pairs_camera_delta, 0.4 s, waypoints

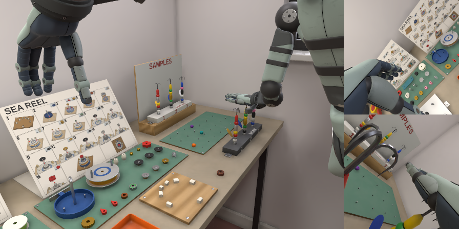R 273 -10 1108, -19 67 71, -41 -72 56, 25, tips 47 87 62, 22 120 82, 4 129 86, -15 121 82. L -150 -32 360, 3 93 36, 81 18 -56, 81, tips 13 10 103, 18 -89 104, 3 -89 105, -11 -90 102. Base. Camera 1294, -3 -93 -36

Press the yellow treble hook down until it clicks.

R: position x=-1 y=+14 z=+8 rotation rx=+0.0 ry=+0.1 rz=+0.1 grip=-1 thumb thumb_x=+0 thumb_y=+0 thumb_z=+0 index index_x=+0 index_y=+0 index_z=+0 middle middle_x=+0 middle_y=-1 middle_z=+0 ring ring_x=+0 ring_y=+0 ring_z=+1 | L: position x=+0 y=+0 z=+0 | base forward=+0 left=+0 turn_left=+0.0
